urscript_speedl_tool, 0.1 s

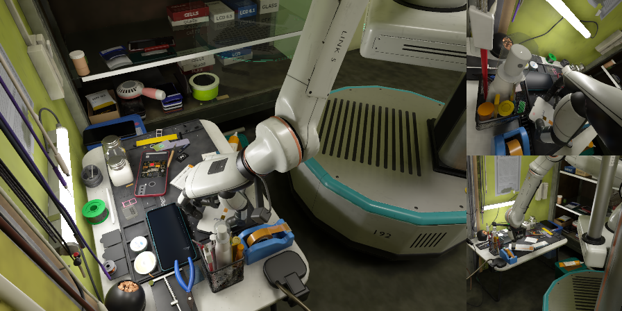R -49 577 387, 2 100 4, -96 1 27, 33, tips 22 29 164, 22 104 166, 9 63 92, -14 60 82, -31 58 74. Camera 899, -1 70 72, 100 1 0

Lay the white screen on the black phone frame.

speedl(in_tool([0.003, -0.001, -0.008, 0.00, 0.00, 0.00]), a=5)
rq_move(184)
set_thumb([-0.005, -0.010, 0.007])
set_index([0.000, 0.015, 0.010])
set_middle([0.000, 0.000, 0.019])
set_ring([0.000, -0.004, 0.029])
set_little([0.006, -0.011, 0.029])
